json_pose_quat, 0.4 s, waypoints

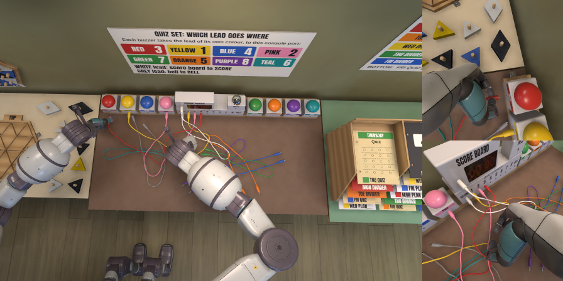R 690 -246 89, 1 57 -82, 42 -75 -52, 10, tips 24 37 133, 26 80 136, 9 55 93. L 817 87 40, 49 -57 -66, 6 -73 68, 0, tips 24 -41 133, 28 -65 136, 9 -56 78. Base. Camera 469 -406 1236, 22 0 -98, 3 -100 1
{"right": {"position": [0.690, -0.246, 0.089], "rotation": [0.292, -0.932, -0.201, -0.070], "gripper": 0.010, "thumb": [0.024, 0.037, 0.133], "index": [0.026, 0.080, 0.136], "middle": [0.009, 0.055, 0.093]}, "left": {"position": [0.817, 0.087, 0.040], "rotation": [0.349, 0.902, 0.122, 0.224], "gripper": 0.000, "thumb": [0.024, -0.041, 0.133], "index": [0.028, -0.065, 0.136], "middle": [0.009, -0.056, 0.078]}, "base": [0.000, 0.000, 0.000]}

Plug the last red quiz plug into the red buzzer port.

{"right": {"rotation": [0.292, -0.933, -0.200, -0.070], "thumb": [0.024, 0.036, 0.133], "middle": [0.009, 0.054, 0.092]}, "left": {"position": [0.819, 0.086, 0.041], "rotation": [0.344, 0.898, 0.140, 0.235], "thumb": [0.027, -0.062, 0.122], "index": [0.032, -0.045, 0.123]}}
